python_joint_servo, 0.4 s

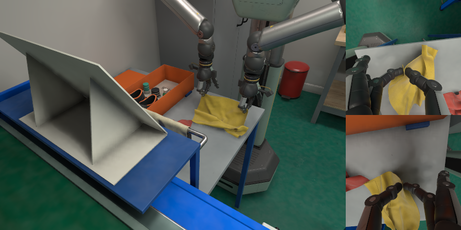R joints 91 23 -122 112 -60 -11 -1, 412 -108 85, 0 0 -100, -100 5 0, 0, tips 0 -11 143, 23 84 143, 0 7 145, -23 87 141. L joints 87 27 -117 109 -63 -11 -21, 430 114 83, -1 -1 -100, 98 -18 -1, 0, tips 0 11 143, 23 -79 145, 0 -6 144, -23 -84 143. Torso joints 887. Base. Camera 1274 372 711, -62 -49 -61, -59 80 -5
right.servo_j([1.587, 0.410, -2.135, 1.963, -1.043, -0.198, -0.019])
right.gripper.move(0.000)
right.move_thumb(0.000, -0.011, 0.143)
right.move_index(0.023, 0.084, 0.143)
right.move_middle(0.000, 0.007, 0.145)
right.move_ring(-0.023, 0.087, 0.141)
left.servo_j([1.525, 0.463, -2.048, 1.897, -1.099, -0.185, -0.360])
left.gripper.move(0.000)
left.move_thumb(0.000, 0.011, 0.143)
left.move_index(0.023, -0.079, 0.145)
left.move_middle(0.000, -0.006, 0.144)
left.move_ring(-0.023, -0.084, 0.143)
torso.move(0.887)
base.move(0.000, 0.000, 0.000)

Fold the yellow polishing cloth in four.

right.servo_j([1.628, 0.427, -2.112, 2.006, -1.074, -0.170, -0.009])
right.move_thumb(0.000, -0.007, 0.142)
right.move_index(0.023, 0.089, 0.139)
right.move_middle(0.000, -0.001, 0.141)
right.move_ring(-0.023, 0.090, 0.139)
left.servo_j([1.547, 0.476, -2.023, 1.953, -1.133, -0.181, -0.268])
left.move_thumb(0.000, 0.006, 0.141)
left.move_middle(0.000, 0.001, 0.141)
left.move_ring(-0.023, -0.088, 0.140)
base.move(0.000, 0.000, 0.001)
